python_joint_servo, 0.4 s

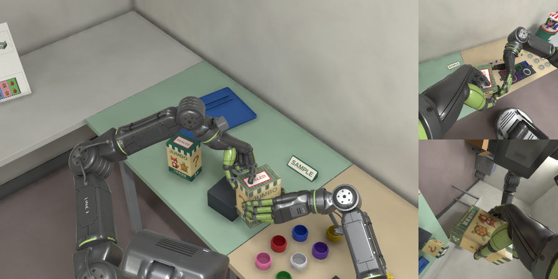R joints 79 21 -61 76 137 -76 -143, 481 72 311, 23 92 -33, -97 22 -7, 96, tips 16 -12 123, 22 105 124, 4 102 126, -12 102 122, -28 107 100. L joints 112 49 -77 95 117 -78 47, 440 113 397, -36 -45 -82, -91 36 20, 18, tips 15 -23 124, 16 -70 125, 7 -43 74, -10 -40 66, -21 -39 59. Torso joints 364. Base. Camera -316 -367 1396, 57 44 -69, 59 -80 -2
right.servo_j([1.387, 0.372, -1.059, 1.319, 2.395, -1.323, -2.498])
right.gripper.move(0.096)
right.move_thumb(0.016, -0.012, 0.123)
right.move_index(0.022, 0.105, 0.124)
right.move_middle(0.004, 0.102, 0.126)
right.move_ring(-0.012, 0.102, 0.122)
right.move_little(-0.028, 0.107, 0.100)
left.servo_j([1.962, 0.849, -1.348, 1.666, 2.046, -1.370, 0.819])
left.gripper.move(0.018)
left.move_thumb(0.015, -0.023, 0.124)
left.move_index(0.016, -0.070, 0.125)
left.move_middle(0.007, -0.043, 0.074)
left.move_ring(-0.010, -0.040, 0.066)
left.move_little(-0.021, -0.039, 0.059)
torso.move(0.364)
base.move(0.000, 0.000, 0.000)

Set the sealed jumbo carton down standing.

right.servo_j([1.387, 0.372, -1.058, 1.318, 2.398, -1.322, -2.496])
right.gripper.move(0.086)
right.move_thumb(0.014, -0.001, 0.126)
right.move_index(0.021, 0.099, 0.126)
right.move_middle(0.003, 0.093, 0.126)
right.move_ring(-0.012, 0.099, 0.122)
left.servo_j([1.948, 0.795, -1.354, 1.596, 2.031, -1.370, 0.793])
left.move_index(0.015, -0.070, 0.125)
left.move_ring(-0.010, -0.041, 0.066)
